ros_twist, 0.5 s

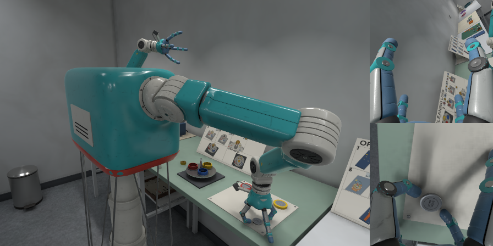R 301 -393 0, 0 1 -100, 83 -55 0, 43, tips 0 -28 111, 96 0 108, 0 28 111, -95 0 110. L 432 189 614, 37 -93 -7, -93 -37 5, 126, tips 0 73 123, 73 0 123, 0 -73 123, -73 0 123. Base. Camera -322 -720 532, 64 73 -26, 75 -66 0

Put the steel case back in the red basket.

right_twist: {linear: {x: 0.000, y: 0.000, z: -0.003}, angular: {x: 0.00, y: 0.00, z: 0.00}}
right_gripper: {position: 0.033}
right_thumb: {thumb_x: 0.000, thumb_y: 0.011, thumb_z: -0.001}
right_index: {index_x: 0.000, index_y: 0.000, index_z: 0.000}
right_middle: {middle_x: 0.000, middle_y: -0.008, middle_z: -0.001}
right_ring: {ring_x: 0.000, ring_y: 0.000, ring_z: 0.000}
left_twist: {linear: {x: 0.000, y: 0.000, z: 0.000}, angular: {x: 0.00, y: 0.00, z: 0.00}}
left_gripper: {position: 0.126}
left_thumb: {thumb_x: 0.000, thumb_y: 0.000, thumb_z: 0.000}
left_index: {index_x: 0.000, index_y: 0.000, index_z: 0.000}
left_middle: {middle_x: 0.000, middle_y: 0.000, middle_z: 0.000}
left_ring: {ring_x: 0.000, ring_y: 0.000, ring_z: 0.000}
cmd_vel: {linear: {x: 0.000, y: 0.000}, angular: {z: 0.000}}
